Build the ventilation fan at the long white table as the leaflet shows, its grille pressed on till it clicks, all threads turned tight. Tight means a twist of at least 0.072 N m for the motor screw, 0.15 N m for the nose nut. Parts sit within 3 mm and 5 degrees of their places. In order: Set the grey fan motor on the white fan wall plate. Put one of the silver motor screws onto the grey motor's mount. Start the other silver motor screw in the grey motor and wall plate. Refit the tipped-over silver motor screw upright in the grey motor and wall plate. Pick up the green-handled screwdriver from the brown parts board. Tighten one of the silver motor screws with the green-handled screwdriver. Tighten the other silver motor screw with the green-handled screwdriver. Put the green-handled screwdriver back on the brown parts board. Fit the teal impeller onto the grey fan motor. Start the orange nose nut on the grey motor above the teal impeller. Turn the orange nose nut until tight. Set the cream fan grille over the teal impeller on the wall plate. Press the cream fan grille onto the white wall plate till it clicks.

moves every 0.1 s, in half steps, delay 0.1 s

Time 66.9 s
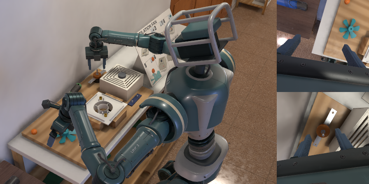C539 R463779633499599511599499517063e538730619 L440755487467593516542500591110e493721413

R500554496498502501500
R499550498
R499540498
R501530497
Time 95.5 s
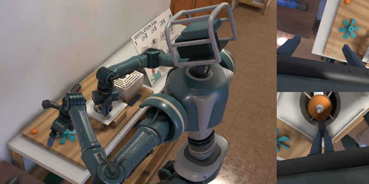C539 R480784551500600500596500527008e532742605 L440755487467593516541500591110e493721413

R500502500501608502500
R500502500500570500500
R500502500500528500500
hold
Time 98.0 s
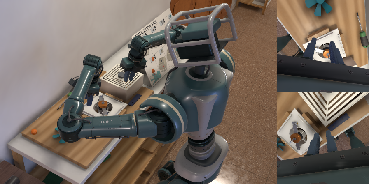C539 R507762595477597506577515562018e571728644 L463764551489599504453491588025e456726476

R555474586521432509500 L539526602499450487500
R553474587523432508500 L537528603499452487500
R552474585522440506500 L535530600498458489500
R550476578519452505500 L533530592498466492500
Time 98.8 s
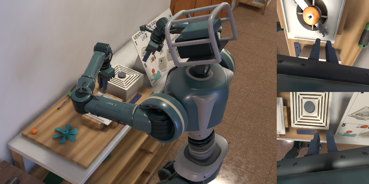C539 R525754623465593509526500597018e608725649 L475775584500600499419500559015e462729509

L498500501
hold
R500500500 L501502502
L503522501500498500500
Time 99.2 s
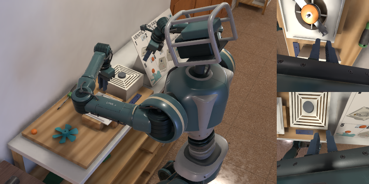C539 R525754623465593509526500597018e609725649 L475776584500600500420500559015e463730510

L504542502
L503546501
L501536502
L500528500
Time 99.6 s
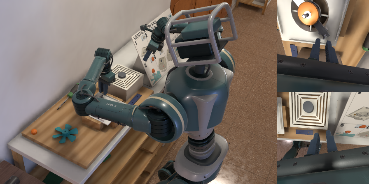C539 R525754623465593509526500596018e609725649 L476783584500600500419500559015e463733510

L500522500
L500512500
hold
hold
L498502501500502500500
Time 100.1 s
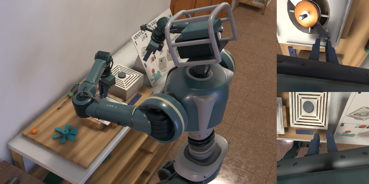C539 R525754623465593509526500596018e609725649 L476786584500600500419500559015e463735510

L498500501500504500500
L497500502500508500500
L497500502500510500500
hold
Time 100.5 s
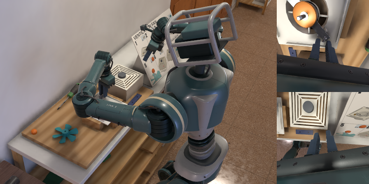C539 R525754623465593509526500596018e609725649 L476786585500600500421500562015e463735510

hold
hold
L500498500500500500496
hold
L500500500500500500497
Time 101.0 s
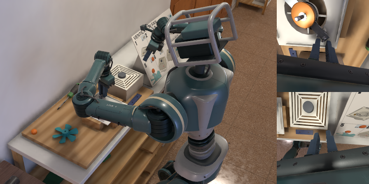C539 R525754623465593509526500596018e609725649 L475786585500600500423500563013e463735510

L500500500500500500497
hold
L500500500500500500497
hold
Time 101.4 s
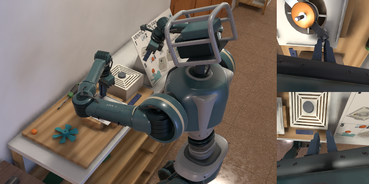C539 R525754623465593509526500596018e609725649 L475786585500600500423500563007e463735510

hold
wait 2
L500486500
L501472497502504499500
L501462490509522499500
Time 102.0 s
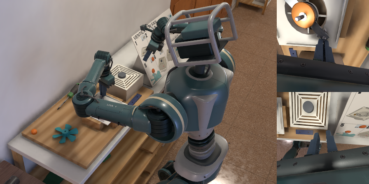C539 R525754623465593509526500596018e609725649 L475784585500600500423500563003e463734510

L498462480518544499500
L497466479527566503500
R496498498500498500500 L497470483532578507500
R480492482500492500500 L499472487532580511500
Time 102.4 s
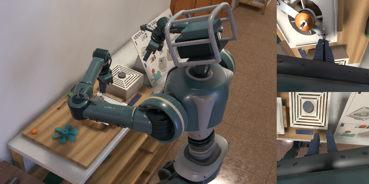C539 R525754623465593509526500596018e609725649 L475778582501599512444491582003e460732502

R462484462501482497500 L499472487534580515500
R442478441505458493500 L499474487534580519500
R428474428507434489500 L498472485535578524500
R424472421506418490500 L499470487536576530500
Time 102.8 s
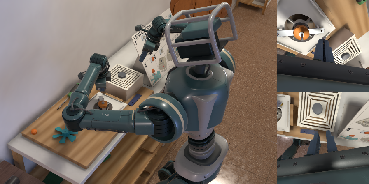C539 R518751616466594505511499599018e597724650 L475772579504594534499466594003e457734488

R424472421505412493500e393482479 L499470487538574533500
R424470421503412498500 L499470487538574538500
R423470420503412501500 L498470485539570542500
R423470420502412503500 L498468485539566547500
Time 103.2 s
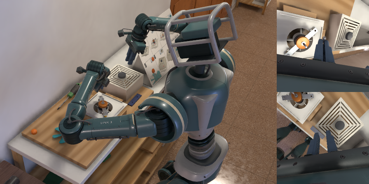C539 R500744597474596489445495584018e568720643 L475765576508582557561451562003e457736470

R423470420500412507500 L498468485541564550500e511498436
R427470422498418508500 L498468485540560553500
R430472427497426511500 L498468485540556557500
R443476443498450508500 L498468485539550558500
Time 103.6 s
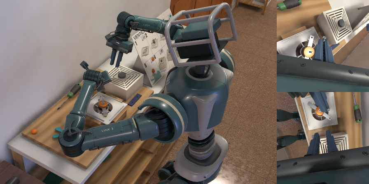C539 R484738581482595474407492537018e549718631 L474758572510566574594469514003e460736456

R458484460499474505500 L500468484538546557500
R478490478 L501468481530534547500
R492498493 L498470480522522534500
L500480488513512518500
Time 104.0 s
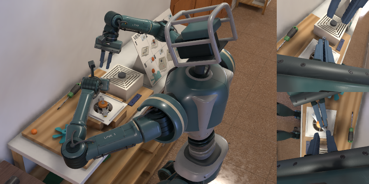C539 R477735573484594470403489520018e544716626 L474752569512552585599503484003e463737449

hold
L500500500
hold
R499502498
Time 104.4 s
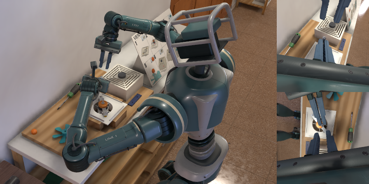C539 R477735573483594470403489520018e544716626 L474750568512548587597512480003e464736446

R494514490
R492526482
R493530483503500501500
R494526490
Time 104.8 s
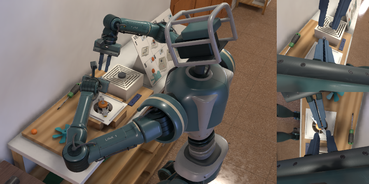C539 R476738571483594470403489520018e543717625 L474750568512548587597512480003e464736446

R496522493500500500500
R496518493
R497512495
hold
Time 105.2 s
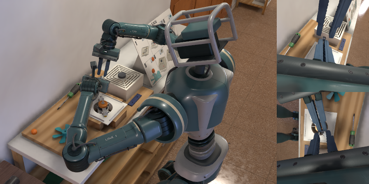C539 R475743569483594471403489520018e542720624 L474750568512548587597512480003e464736446

hold
hold
R499506498
R498510497500500500496
hold
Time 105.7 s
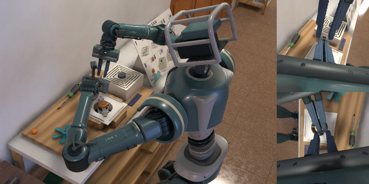C539 R475744569483594471403489520018e542720624 L474750568512548587597512480003e464736446

hold
R500500500500500500496
hold
R500500500500500500497
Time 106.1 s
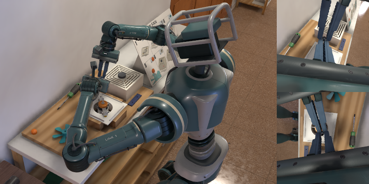C539 R474744569483594471403489520010e542720624 L474750568512548587597512480003e464736446

hold
hold
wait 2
L500500500500500500513
hold
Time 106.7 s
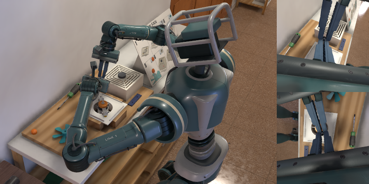C539 R475744569483594471403489520008e542720624 L474750568512548587597512480003e464736446

hold
hold
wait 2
L497490483
L496482465
